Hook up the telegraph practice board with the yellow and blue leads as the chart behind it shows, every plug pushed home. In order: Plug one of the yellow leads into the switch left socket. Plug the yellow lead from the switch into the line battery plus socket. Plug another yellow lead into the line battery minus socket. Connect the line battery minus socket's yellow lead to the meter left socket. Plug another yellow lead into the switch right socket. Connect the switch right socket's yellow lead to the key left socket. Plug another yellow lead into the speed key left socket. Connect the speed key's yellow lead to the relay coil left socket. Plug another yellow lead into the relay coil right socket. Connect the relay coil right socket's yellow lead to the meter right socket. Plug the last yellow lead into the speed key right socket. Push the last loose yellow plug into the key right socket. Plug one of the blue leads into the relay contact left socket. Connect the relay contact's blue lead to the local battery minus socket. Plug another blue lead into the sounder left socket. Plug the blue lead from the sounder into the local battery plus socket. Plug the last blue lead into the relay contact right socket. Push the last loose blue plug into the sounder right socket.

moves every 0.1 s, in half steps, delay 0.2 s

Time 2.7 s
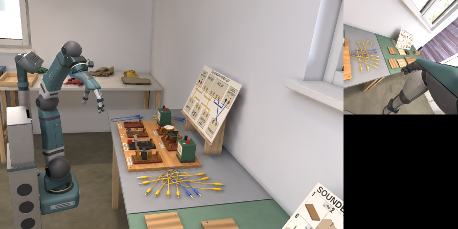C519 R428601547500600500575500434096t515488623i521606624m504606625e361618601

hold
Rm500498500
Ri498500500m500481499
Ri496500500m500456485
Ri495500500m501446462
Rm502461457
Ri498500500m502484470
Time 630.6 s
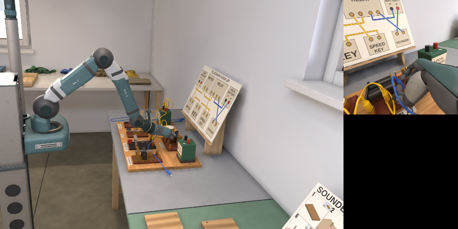C519 R511671642536563569588500453005t517532607i518561608m506543574e426563605

Rt500501498i500497498
Rt501509495i501492495m500500497
Rt502515492i503487492
Rt502516492i503486491m500500497
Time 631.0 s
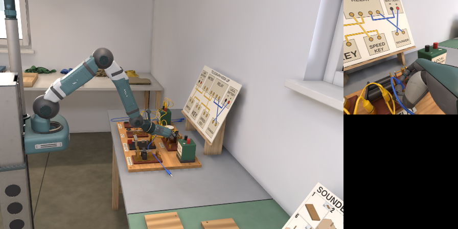C519 R511671642536563569588500453003t517532607i518556608m506543574e426563605

Ri503485490m500500497
Rm500500497
Rt501511495i502487493m500500497
Rt501507497i501491495m500500497
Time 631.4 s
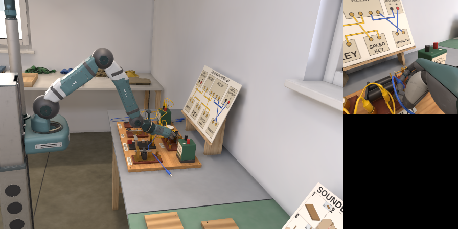C519 R511671642536563569588500453000t517535606i519557608m507544570e427563605

Ri500492496m500500497
Rt501507497m500500497
Rm500500497
hold
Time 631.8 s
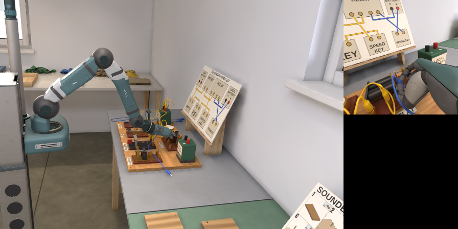C519 R511671642536563569588500453000t517535606i519556609m507544566e427563605

hold
Ri502491495m500501499
hold
hold
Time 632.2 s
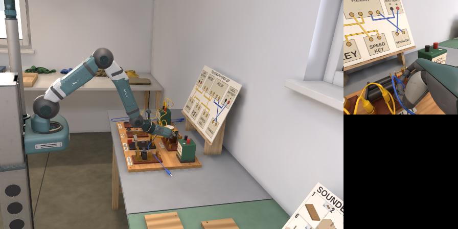C519 R511671642536563569588500453000t517535606i518556609m507544563e426563605

hold
R500500496508506502500
R501500493517510502500
R499500494518510499500
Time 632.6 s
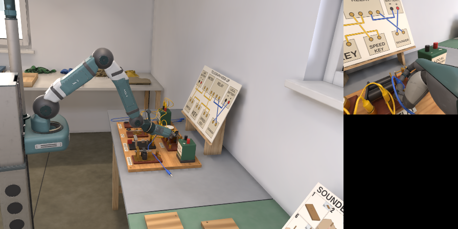C519 R511671642536562569588501453001t517535606i519556609m507545563e426563605

R497502495517508493500
R497504495516506491500
R497504495516506491500t501509496i501490494
R498506496511504492500t502511495i502488493
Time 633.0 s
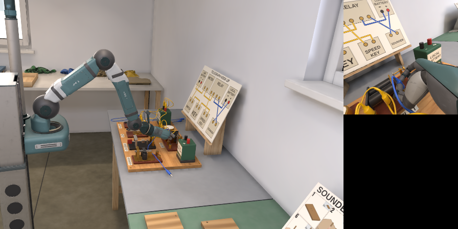C519 R511671641543552574585505447001t517535606i519556609m507545563e428564605

R496506497508502493500t502513494i503487492
R496508497507502496500t502514493i503485490
R496510497505502497500t502516492i504484489
R497508499504502498500t502517491i504482488
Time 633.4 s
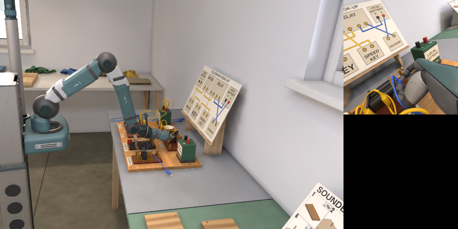C519 R511671641548543577583505445001t517535606i518556609m507545563e430567606

R500508500
hold
hold
hold
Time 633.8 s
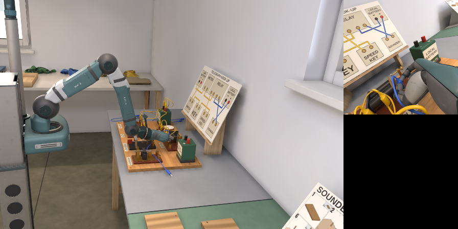C519 R511672641549541577583505445000t518535606i518556609m507545563e432569606

R498504501t502518490i504481487
Rt502519489i504481486
R498506501
R500510500i504480486
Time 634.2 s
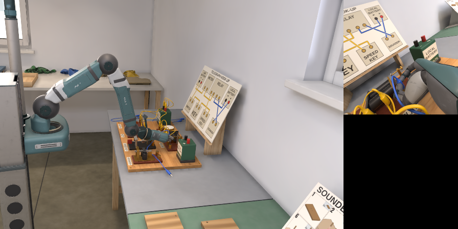C519 R511672641549541577583505445000t518535606i519556609m507545563e432569606

R500512500
R498512501
R498512501
hold
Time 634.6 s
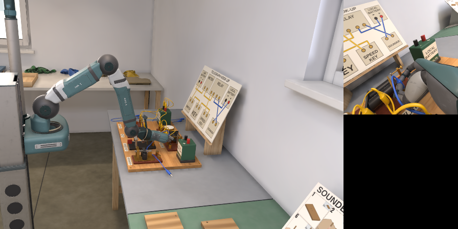C519 R511672641549540577583505445000t518535606i519556609m507545563e432570606

hold
R498506501
R498500501
hold
hold
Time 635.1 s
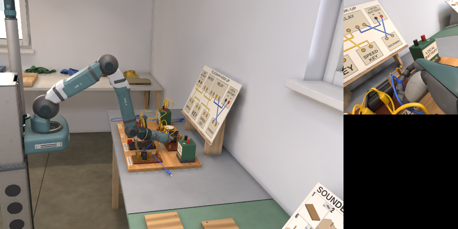C519 R511672641549541577583505445000t518535606i519556609m507545563e432570606

Rt503519489i504481486
Rt502514492i503486489m500500502
Rt501504498i501497496m500499507
Rt500497501i499505498m500499507
Rt500496502i499506499m500500506
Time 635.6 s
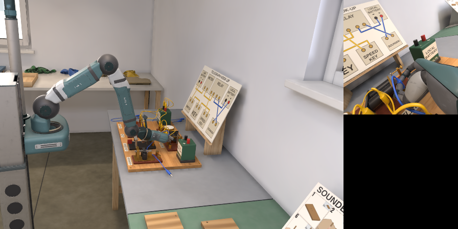C519 R511672641549541577583505445000t517535606i519556609m507545563e432570606

R500500500500500500500t500495501i499505499m500500506
Rm500500502
Rm500500502
Ri500499501
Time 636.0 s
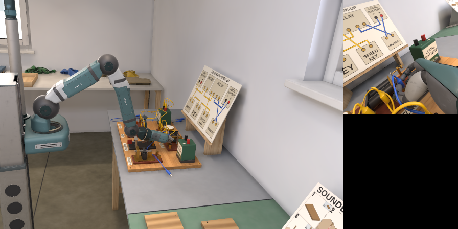C519 R511673641549541577583505445006t517532607i518562608m507544572e432570606

hold
R501498497
R501492497503502494500
R501484497509502488500
R502482499510502485500t500501500
R502482499508502486500
